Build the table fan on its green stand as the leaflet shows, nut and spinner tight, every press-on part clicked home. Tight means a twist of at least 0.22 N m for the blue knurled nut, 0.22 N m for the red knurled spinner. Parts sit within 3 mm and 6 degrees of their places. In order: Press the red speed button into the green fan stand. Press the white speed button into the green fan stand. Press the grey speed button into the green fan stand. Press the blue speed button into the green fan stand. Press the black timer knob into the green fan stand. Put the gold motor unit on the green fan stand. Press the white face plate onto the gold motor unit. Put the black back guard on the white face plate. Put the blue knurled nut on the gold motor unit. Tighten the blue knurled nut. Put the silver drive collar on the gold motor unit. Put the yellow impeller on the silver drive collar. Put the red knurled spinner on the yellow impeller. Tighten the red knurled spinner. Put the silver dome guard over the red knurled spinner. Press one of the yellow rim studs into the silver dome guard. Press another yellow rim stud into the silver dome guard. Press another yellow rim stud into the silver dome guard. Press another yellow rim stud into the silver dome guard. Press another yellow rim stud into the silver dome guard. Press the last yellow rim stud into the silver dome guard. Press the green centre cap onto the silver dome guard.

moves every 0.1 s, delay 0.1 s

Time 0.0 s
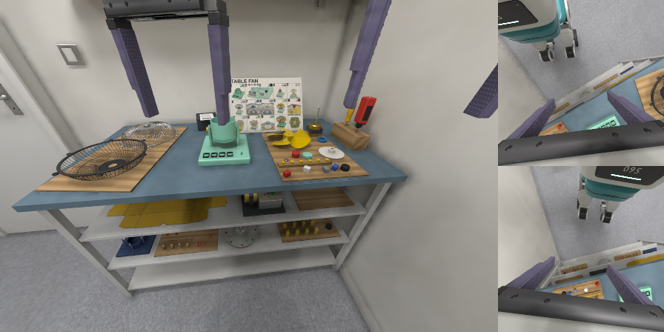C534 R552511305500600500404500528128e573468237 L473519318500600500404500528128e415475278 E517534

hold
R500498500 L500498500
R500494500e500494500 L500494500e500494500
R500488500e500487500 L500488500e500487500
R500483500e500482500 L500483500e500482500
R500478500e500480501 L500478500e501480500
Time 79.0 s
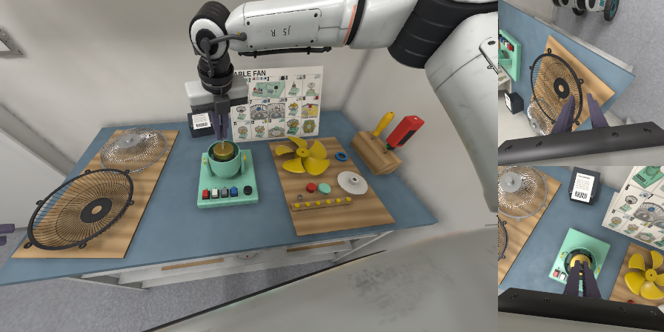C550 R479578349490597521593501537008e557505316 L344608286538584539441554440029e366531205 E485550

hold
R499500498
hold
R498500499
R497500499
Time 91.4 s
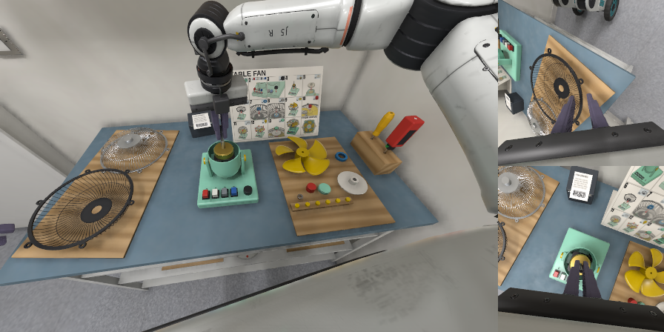C550 R479578349491598520594501534008e557506316 L344608286538584539441554441029e366531205 E485550

R502500498
hold
R501500498
R500500497
hold
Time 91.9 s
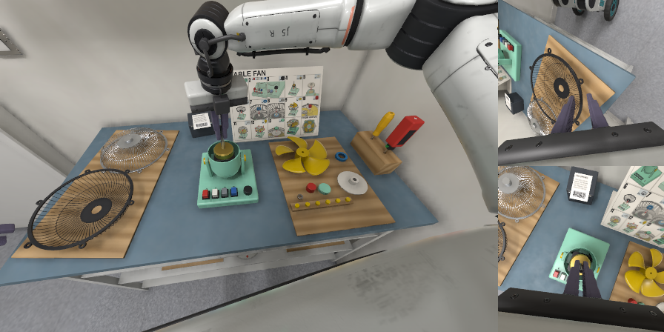C550 R479578349491597521594501534008e557505316 L344608286538584539441554440029e366531205 E485550

R499500498
R499500499
R498500499
R498499500
R498499500
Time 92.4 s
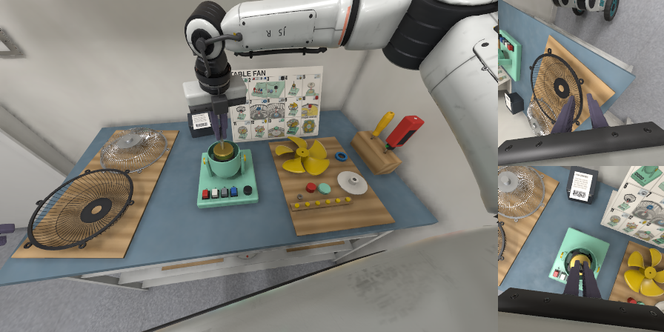C550 R478578349492598521594500534008e556506316 L344608286538584539441554440029e366531205 E485550

R497499501
R498499502
hold
R498499502
R499499502
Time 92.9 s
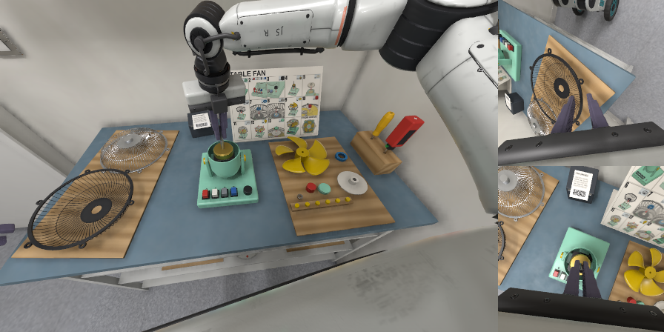C550 R478578350493598519594500534008e555506316 L344607286538584539441554441029e366531205 E485550

hold
R499499501
hold
hold
R500499502
R500499503
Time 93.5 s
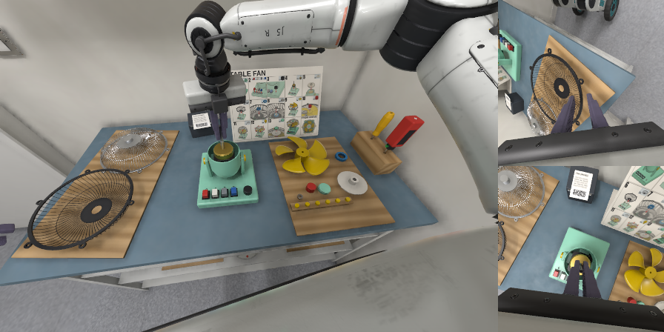C550 R478578350493598519594500534008e556506316 L344608286538584539441554441029e366531205 E485550

R501499503
hold
R503499502
R503500501
R503500500
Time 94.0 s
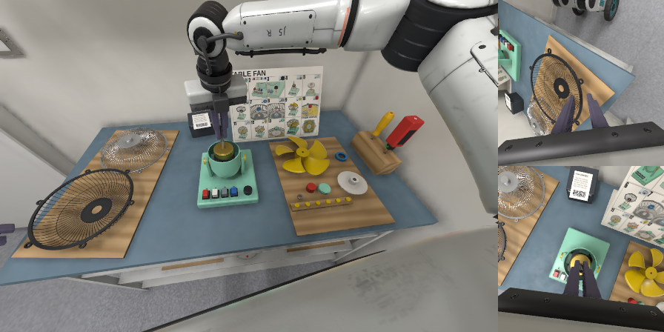C550 R479578350491598519594501534008e557506316 L344608286538584539441554441029e366531205 E485550

R503500499
R504500499501499498500
R504500498
R504500497
R504501497
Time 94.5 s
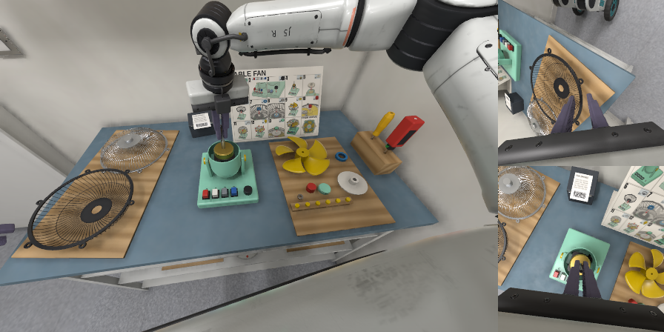C550 R479578349490597521594502535008e558506316 L344608286538584539441554440029e366531205 E485550

R504501496
R504501495
R503501495
R502501496
hold
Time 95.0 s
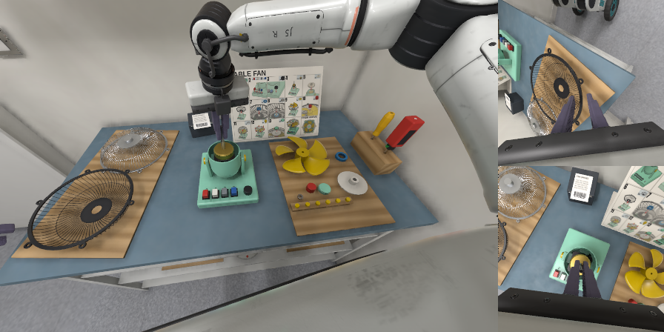C550 R479578349490597522594501535008e558505316 L344608286538584539441554440029e366531205 E485550

R501501496
hold
R500501496
R499500497
hold
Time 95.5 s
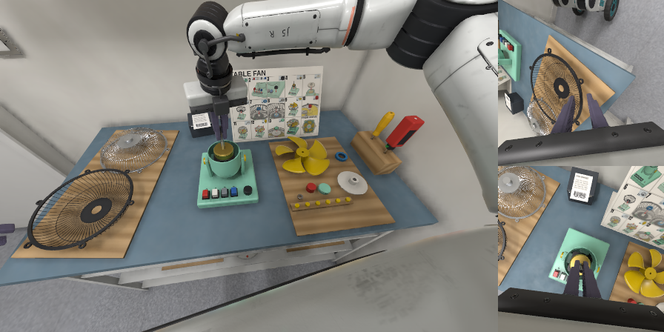C550 R479578349492597522594500535008e557505316 L344608286538584539441554440029e366531205 E485550

R498500496
R497500497
R497500498
R496500499
R496500499
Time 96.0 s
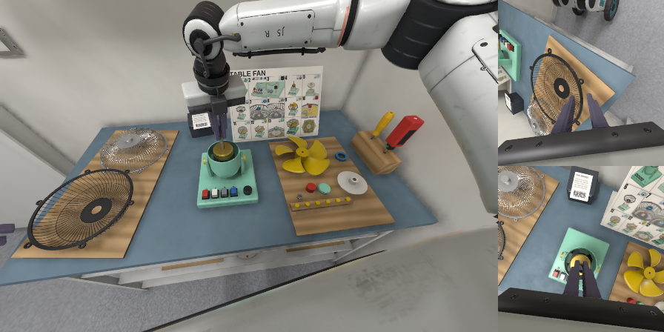C550 R478578349493597521594499535008e555505316 L344608286538584539441554440029e366531205 E485550

R496500500
hold
R496499501
R496499502
hold
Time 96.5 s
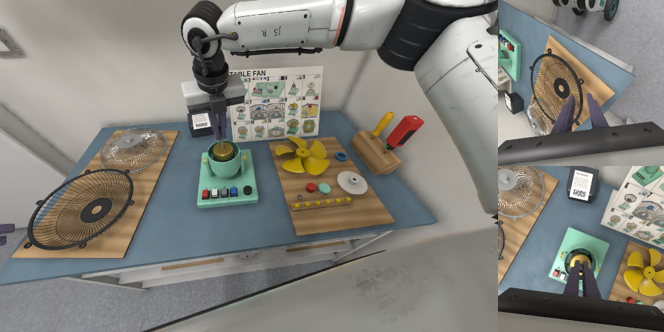C550 R478578349494598520594499535008e554506316 L344607286538584539441554441029e366531205 E485550

R497499500
R498499499
R498499499501501502500
R498499500501501502500
hold
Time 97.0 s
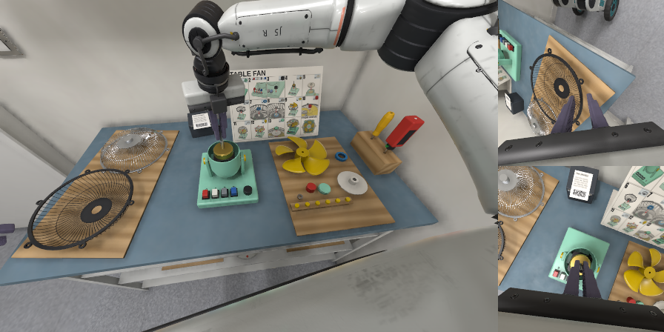C550 R478578349493598520594500534008e555506316 L344607286538584539441554441029e366531205 E485550

R498500501
R498500502
R498499503
R499499503
R500499503
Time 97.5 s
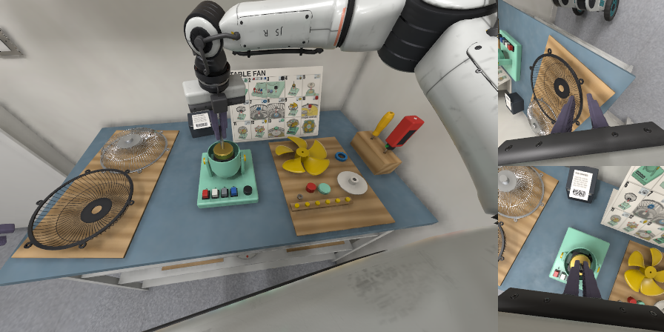C550 R478578350493598519594500534008e555506316 L344608286538584539441554441029e366531205 E485550

R501499503
R501499502
R502498501
R502497501
R502498500
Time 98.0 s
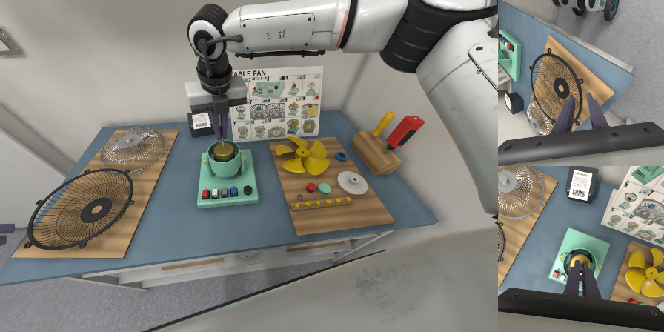C550 R479579350491598520594501534008e557507316 L344608286538584539441554441029e366531205 E485550

R501500500500500499500
R501500500499501500500
R501500499
R500500499
R499501499500500500500
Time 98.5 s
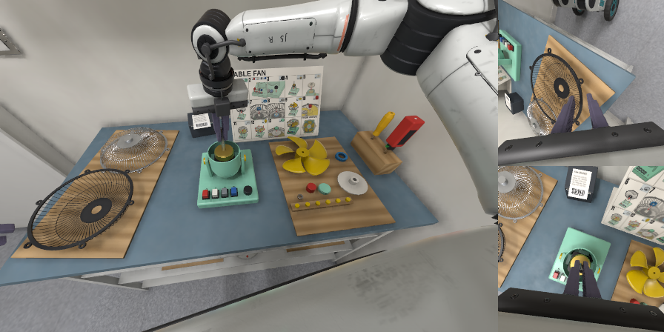C550 R479581350491598519594502533008e557508317 L344608286538584539441554440029e366531205 E485550

R499502499500500501500
R500502499
R500502499501500501500
R500503499
R500504500500500500500
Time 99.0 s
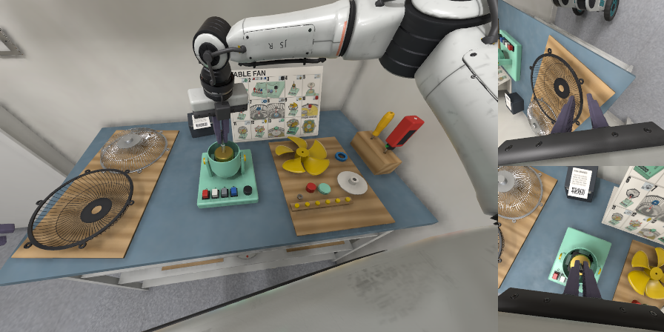C550 R479583350491597520595502533008e557508317 L344608286538584539441554441029e366531206 E485550

R500504501500500499500
hold
R501504500501500499500
R502503500500501498500
hold
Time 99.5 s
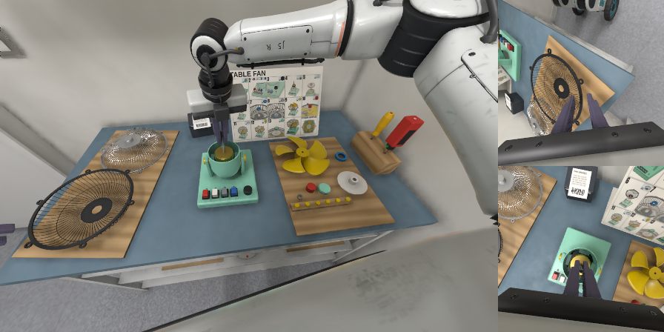C550 R478583350492597522595501532008e556508317 L344608286538584539441554441029e366531206 E485550

R500498500500500500500
hold
hold
hold
hold
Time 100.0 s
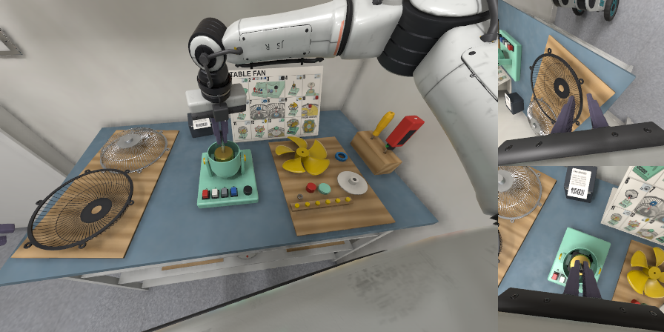C550 R478583350492597521595500532008e556508317 L344608286538584539441554441029e366531205 E485550

hold
R500499500
hold
R500500500
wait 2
R501501500
hold
R499500500
hold
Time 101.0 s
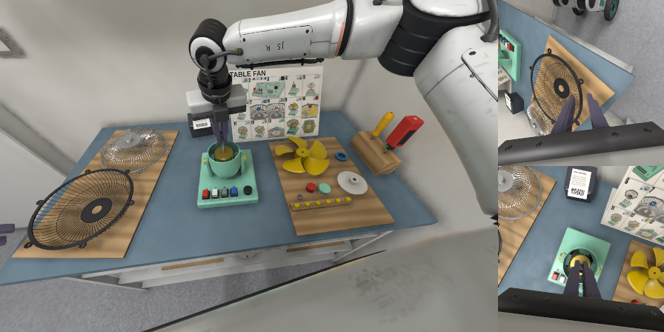C550 R478583350492597522595500532008e556508317 L344608286538584539441554441029e366531205 E485550

R499500501
R500500502
hold
hold
R501499502
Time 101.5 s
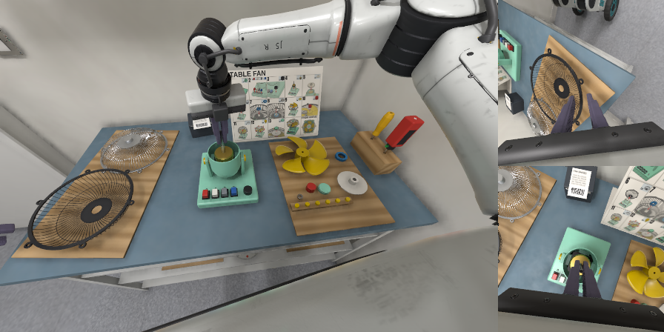C550 R478583350493597521595500532008e555508317 L344608286538584539441554441029e366531205 E485550

hold
R502499501
R502500500
R501500499
R501499499
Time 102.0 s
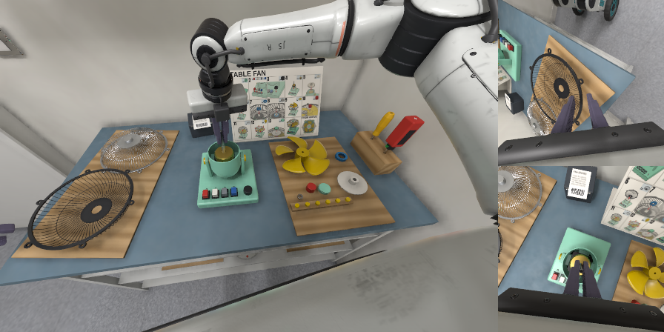C550 R479583350492597522595501532008e557508317 L344608286538584539441554441029e366531205 E485550

R501500498
R500500498
hold
R499499498
R498500498
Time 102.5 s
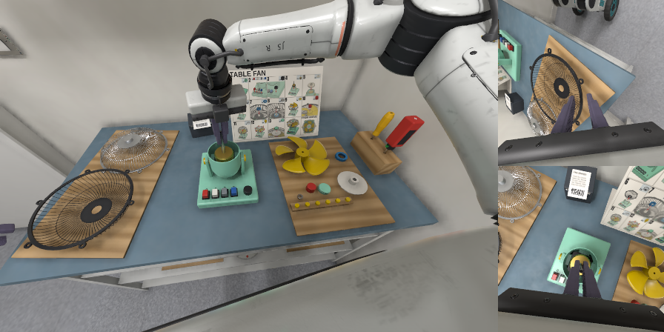C550 R478583349492597523595500532008e556508317 L344608286538584539441554440029e366531205 E485550

R498500499
hold
R497499500
R496499500
R497500501
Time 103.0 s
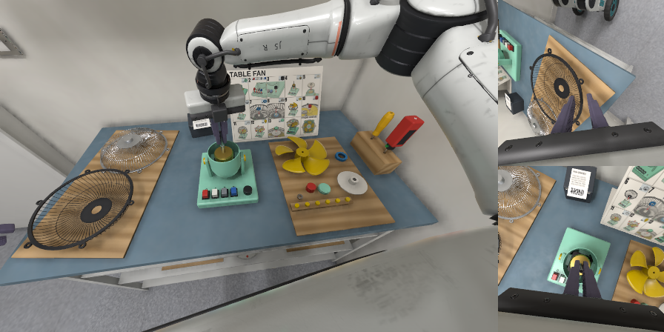C550 R478583350493597522595499532008e555508317 L344607286538584539441554441029e366531205 E485550

R497500502
R497499502
R498499502
R498499503
R499499503
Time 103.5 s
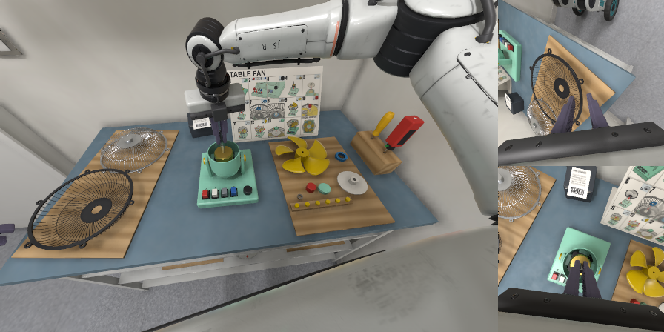C550 R478583350493598521595499532008e555508317 L344608286538584539441554441029e366531205 E485550

R500499503
hold
R501499503
R502499503
R503499503
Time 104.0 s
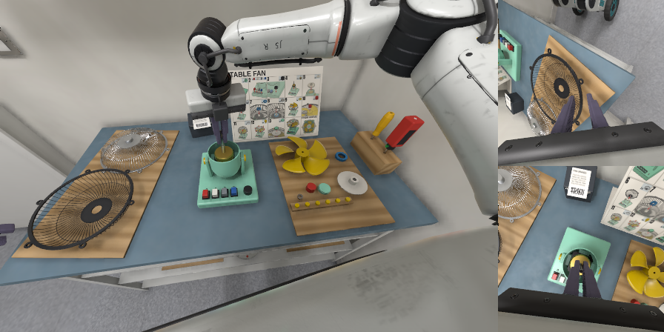C550 R478583350493598521595500532008e555508317 L344608286538584539441554441029e366531205 E485550

R503499502
R503499501
hold
R503499500
R503500499
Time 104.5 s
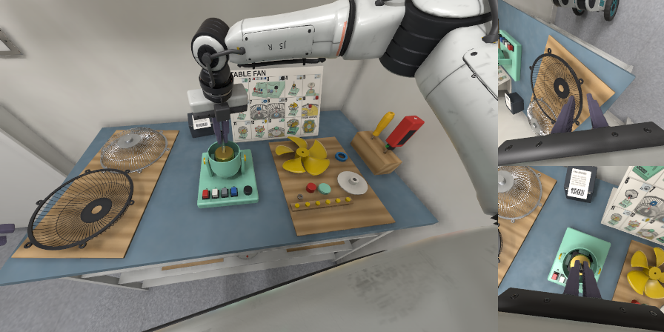C550 R479583350491597521595501532008e557508317 L344608286538584539441554441029e366531205 E485550

hold
R502500498
hold
R501500497
R501500497
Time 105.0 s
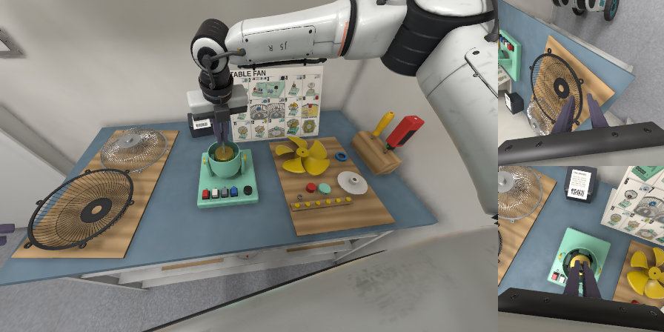C550 R479583349491597522595501532008e557508317 L344608286538584539441554440029e366531205 E485550

R500500497
R499500497
R498500496
R497500497
R496500497
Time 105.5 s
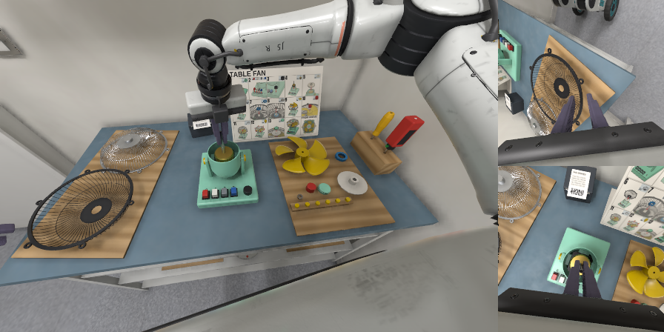C550 R478583349493597523595500532008e556508317 L344608286538584539441554440029e366531205 E485550

R496500496
R495499497
R495500498
R495499499
R494499499
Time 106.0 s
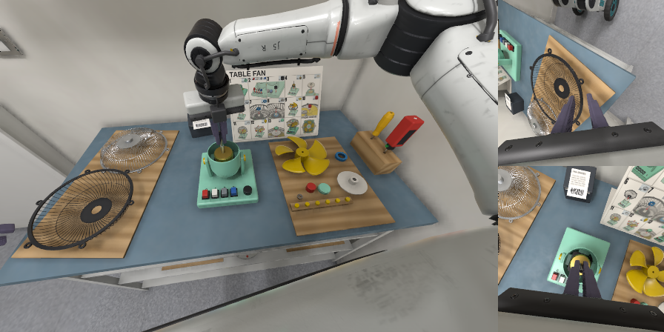C550 R478583349494597522595499532008e554508317 L344607286538584539441554441029e366531205 E485550

R494499500
R494499501
R494499502
R494499502
R494499503
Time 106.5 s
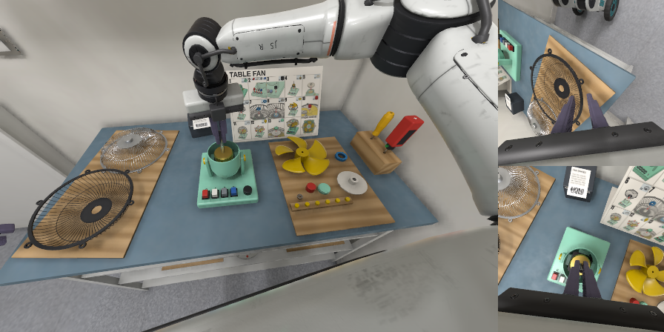C550 R478583350495598521595498532008e553508317 L344607286538584539441554441029e366531205 E485550

R495499504
R496499504
hold
R498498502
R499498502
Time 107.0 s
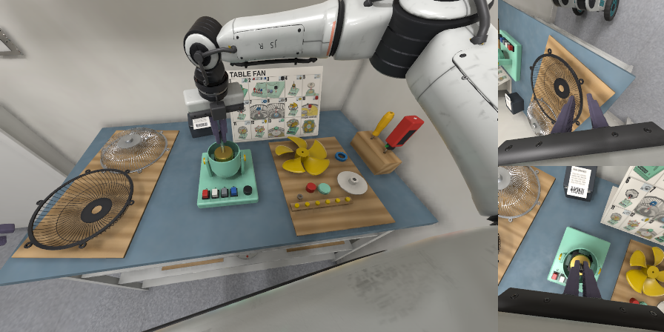C550 R478583350494598520595499532008e554508317 L344607286538584539441554441029e366531205 E485550

R499498501
R500498501
R500499501501501501500
R499499502
R500499503
